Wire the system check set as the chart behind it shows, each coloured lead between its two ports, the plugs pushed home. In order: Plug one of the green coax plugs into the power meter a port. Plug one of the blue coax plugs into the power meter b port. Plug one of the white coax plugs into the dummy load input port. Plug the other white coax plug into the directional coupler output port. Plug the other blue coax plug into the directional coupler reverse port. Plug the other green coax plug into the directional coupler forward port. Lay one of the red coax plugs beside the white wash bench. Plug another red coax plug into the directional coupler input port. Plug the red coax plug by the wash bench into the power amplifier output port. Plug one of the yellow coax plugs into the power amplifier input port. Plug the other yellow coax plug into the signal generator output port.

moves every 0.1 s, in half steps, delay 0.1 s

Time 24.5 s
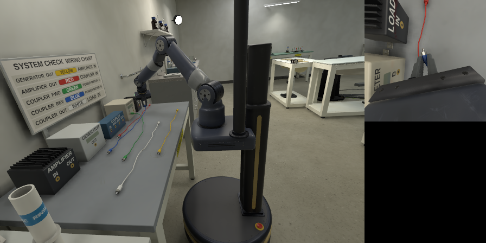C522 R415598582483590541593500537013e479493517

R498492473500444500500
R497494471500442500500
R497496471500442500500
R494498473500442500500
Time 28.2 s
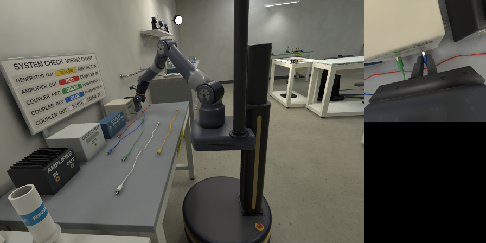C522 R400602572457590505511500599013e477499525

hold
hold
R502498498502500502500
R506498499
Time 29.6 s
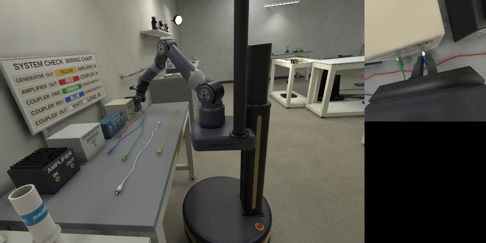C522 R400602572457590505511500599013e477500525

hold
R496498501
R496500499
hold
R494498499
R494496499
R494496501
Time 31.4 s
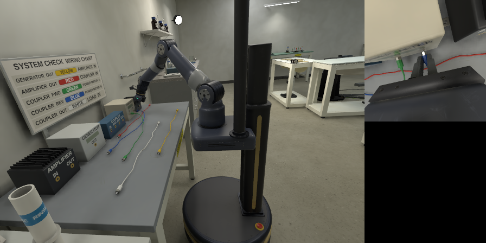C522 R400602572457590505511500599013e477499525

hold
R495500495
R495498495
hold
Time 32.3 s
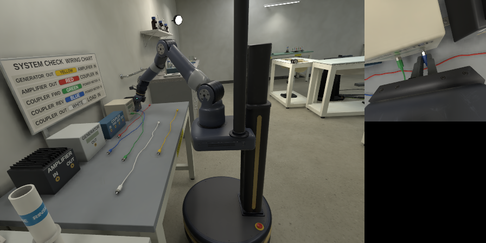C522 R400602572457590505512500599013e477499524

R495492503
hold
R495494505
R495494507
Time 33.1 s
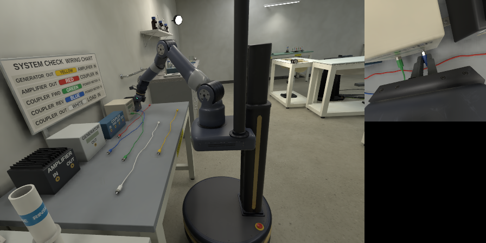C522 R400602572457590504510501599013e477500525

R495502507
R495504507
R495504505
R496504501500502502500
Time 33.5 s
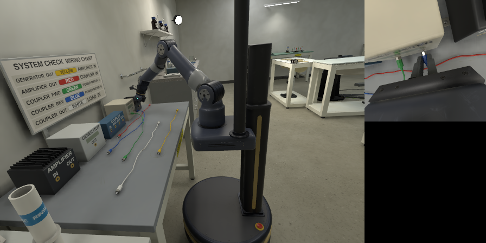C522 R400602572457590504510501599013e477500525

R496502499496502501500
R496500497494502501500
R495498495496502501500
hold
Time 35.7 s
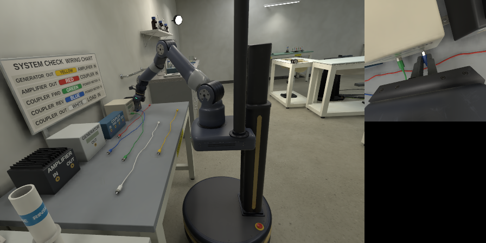C522 R400602572460591505514501599013e477500524

R496498501
hold
R494498501
hold
R496498501500500502500
hold
R496496501
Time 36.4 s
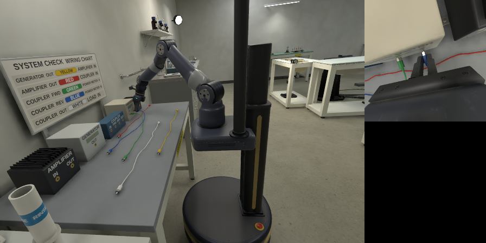C522 R400602572460591505514501599013e477500524

R494494501
R496492501
R496490501
R495488503
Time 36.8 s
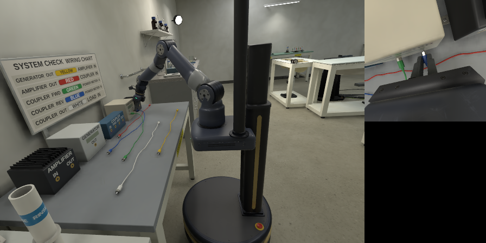C522 R400602572460592504514501599013e476500524

R493486503
R495486505
R495486505
R495492503
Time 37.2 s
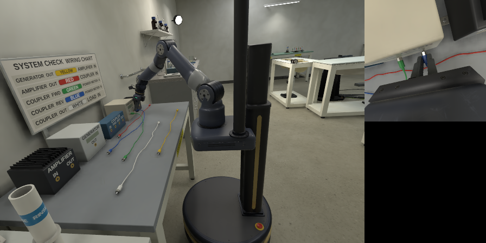C522 R400601572461592504514502599013e477500524

R494496501
R494498501
R496498501499500504500
hold
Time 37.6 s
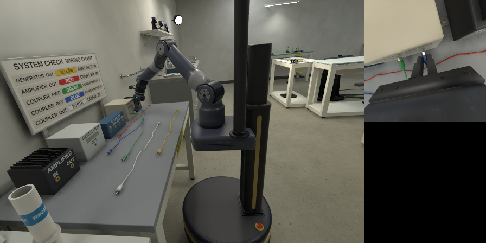C522 R400601572460592504514501599013e477500524

R495496503
R495498505
R497498508
R496498510
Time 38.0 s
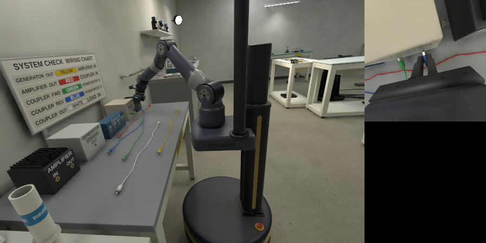C522 R400601572460591503514503599013e477500525

R496498512502502502500
R496498513
R498500514
R497502516
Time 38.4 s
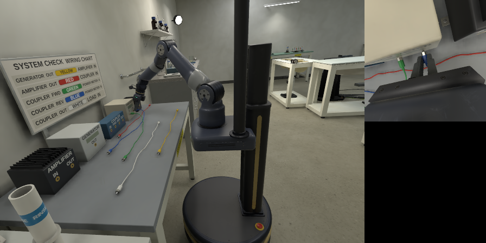C522 R400601572460591502513504599013e477500525

R496502510502502500500
R497500504500502500500
R498498498498502502500
R501498496498502502500
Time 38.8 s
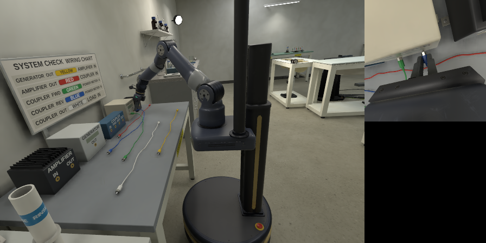C522 R400601572459591500513505599013e477501526

R503496494
R501496496
R499496496
R496496497
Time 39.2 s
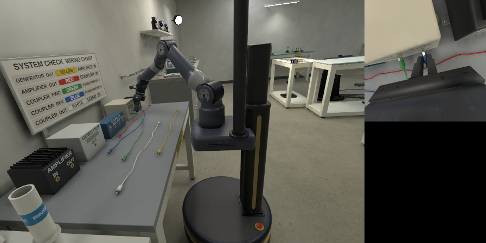C522 R400601572459591501514505599012e477500525

R494496497
hold
R494498499502498502500
R495498495
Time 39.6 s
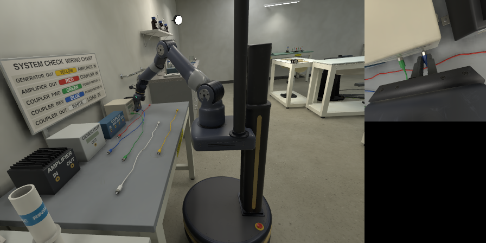C522 R400601572460592501514505599012e477500525

R493494491502500502500
R494494489
R493494491500498502500
hold
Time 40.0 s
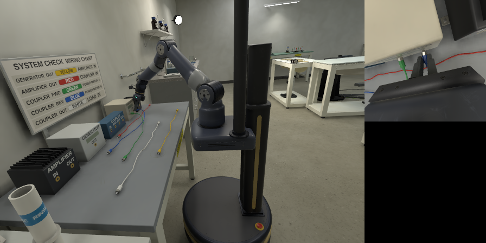C522 R400601572460592503514503599013e477500525

R495494495500498502500
R494496497504498503500
R496496501506496503500
R495498503506498503500
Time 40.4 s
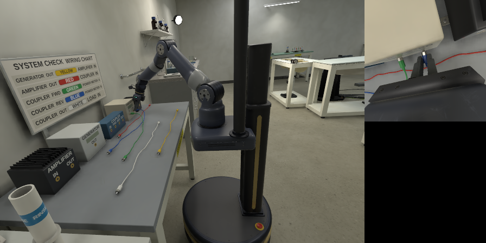C522 R400601572461592504513501599013e477500524

R495498505506498503500
R495500505
hold
R495498503
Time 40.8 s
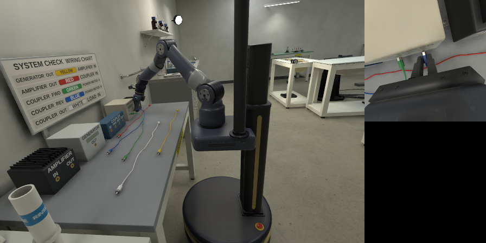C522 R400601572460592505512499599013e477499524

R495498505502502500500
R497500508
hold
R497500504
R496498501500502502500
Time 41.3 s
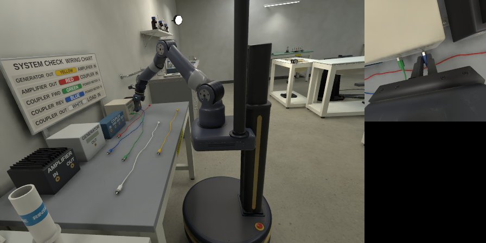C522 R400601572461592505512499599013e477500524

R496498501495502503500
hold
R496498501498500502500
R496498501498500502500
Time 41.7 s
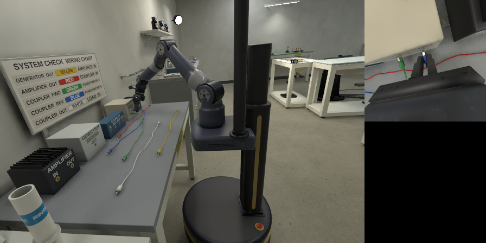C522 R400601572460592503513502599013e477500525

R497500504
hold
R496500501
R496500501500502502500
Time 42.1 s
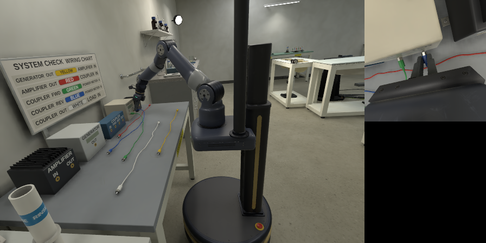C522 R400601572460592502512503599013e477500525

hold
R496498499498500502500
R496500501
R495504503
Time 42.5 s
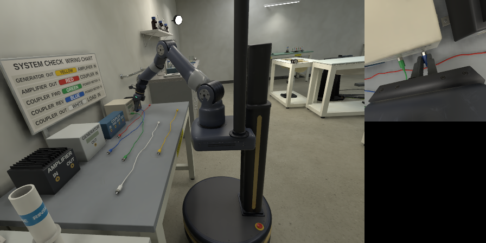C522 R400601572460592501513505599012e477500525

hold
R497506506
R497508506
R497510506
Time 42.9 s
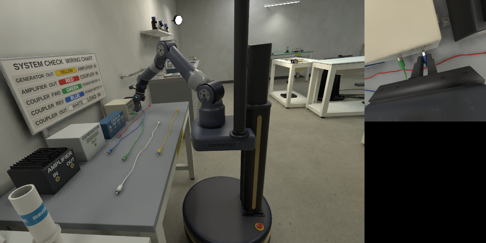C522 R400602572460591500512505599013e476501526

hold
R497508506
R497510506
R497510506
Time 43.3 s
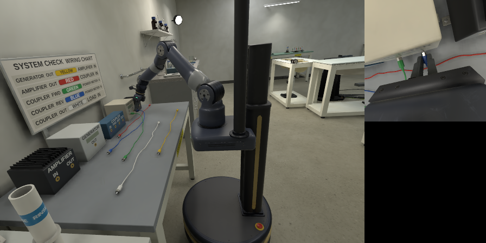C522 R400602572459591500512505599013e476501526

R497508504500504500500
R498504502498504500500
R496502499
R496500499
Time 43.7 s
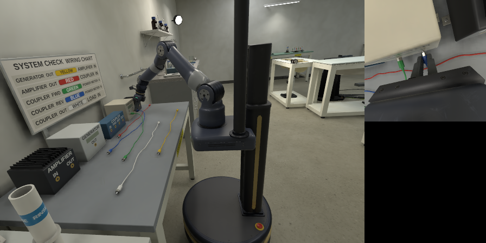C522 R400602572459591500513506599013e476501526

R496498497
R496496497
hold
R494494499
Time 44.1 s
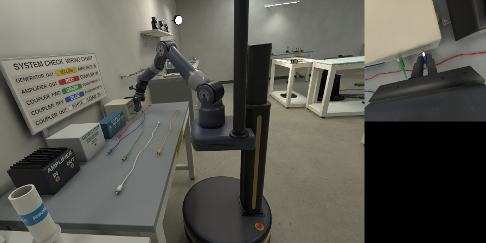C522 R400602572460592500513506599013e476501526

R494496499
R494498497
hold
hold
R494498499502498502500
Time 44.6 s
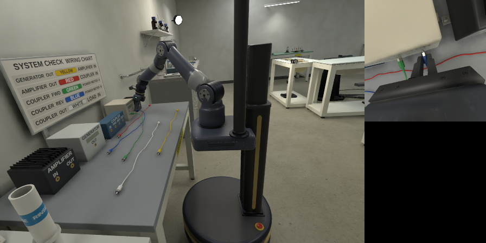C522 R400602572460592500513505599013e476501526

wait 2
R494498497502500502500
R495500495
R495502495
R495502493
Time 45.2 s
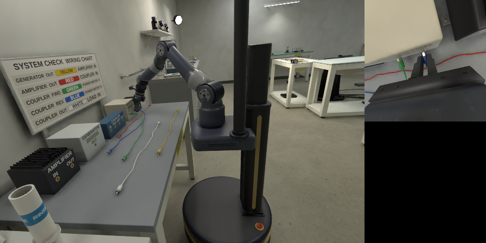C522 R400602572460592502514504599013e476501525

R493502491
R494502489
R494504487
R494504485
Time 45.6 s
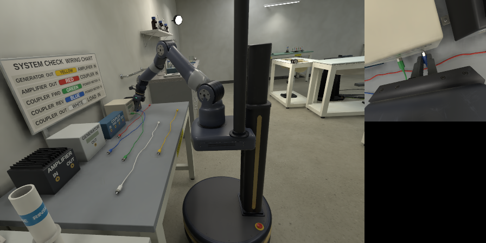C522 R400602572460592502514504599013e476501525

R494504487500496502500
R494502489502496500500
R493502491
hold
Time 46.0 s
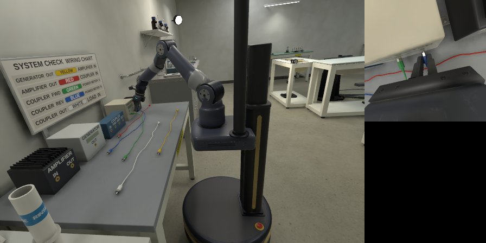C522 R400602572460592505514501599013e476500524

hold
R493504491501494506500
R493504491503490509500
R493504491501492506500
hold
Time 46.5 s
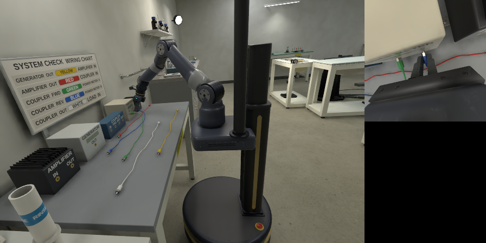C522 R400603572457590505512500599013e477500524

hold
R493502491498496502500
R489502490
R483502491
R479502490
R475502492
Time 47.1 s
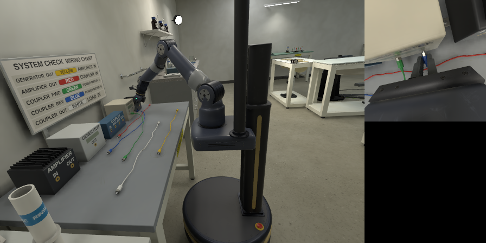C522 R400603572457590505511500599013e477500525

R471502493
R467502492
R464502494
R467502492
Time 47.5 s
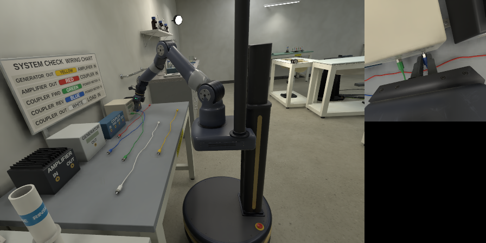C522 R398603572458591504511500599013e476501525

R465502492
R463500492
R498500500500500500500
hold
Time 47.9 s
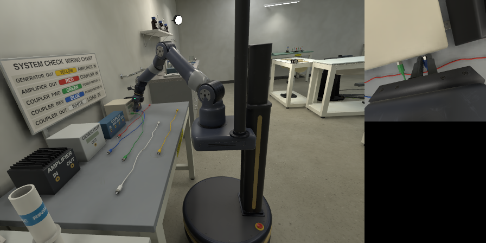C522 R397603572459591504512500599013e475502525

R496502497
hold
hold
hold
R498500498
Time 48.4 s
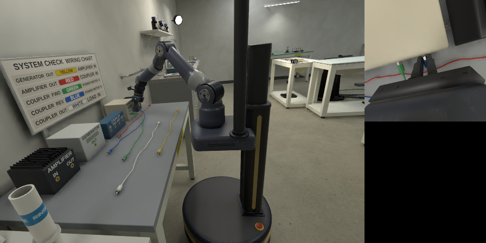C522 R397603572459591505511500599013e475502525

R503500496
R505500497
hold
hold
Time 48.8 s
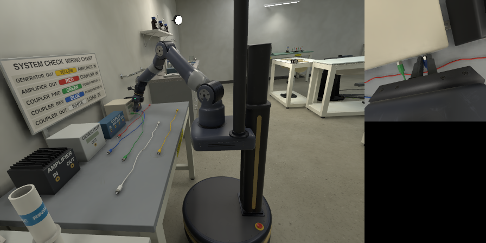C522 R397603572459591505511500599013e475501525

R502498498500500500500
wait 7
R502498498500500500510
R502498498500500500509
hold
hold
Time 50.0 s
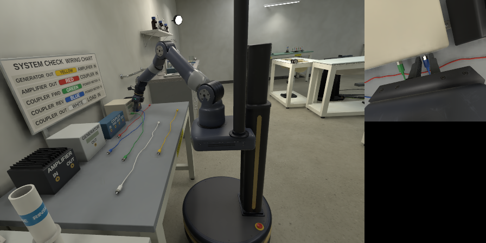C522 R397603572459591505511500599022e475501525

R502498500
R504498499
R506496499500500500478
R506496499
hold
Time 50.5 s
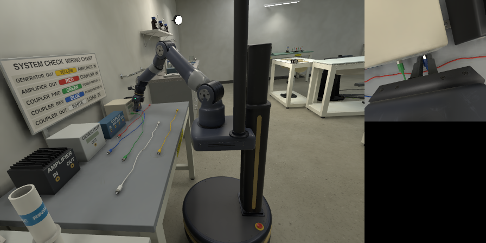C522 R398603572459591505511500599013e476501525

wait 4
R498498500
R494498499
R488498500
R484500501
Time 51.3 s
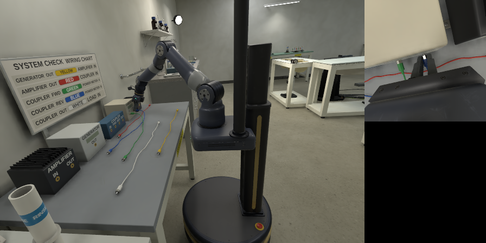C522 R398603572459591505511500599013e475501525

R479500503
R477500502
R475500502
R471500503
